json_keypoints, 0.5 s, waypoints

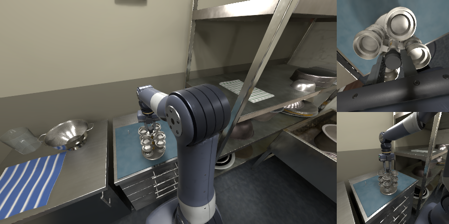R 473 44 206, -1 0 -100, -24 -97 0, 32. Base. Camera 21 121 671, 73 -30 -61, -38 -93 0
{"arm": {"points": [473.9, 44.3, 326.3, 479.2, 69.2, 206.2, 466.9, 19.1, 206.3]}, "base": [0.0, 0.0, 0.000]}

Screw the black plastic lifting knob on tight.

{"arm": {"points": [474.0, 44.5, 325.8, 492.5, 49.4, 205.6, 453.2, 39.2, 206.0]}, "base": [0.2, 0.0, 0.000]}
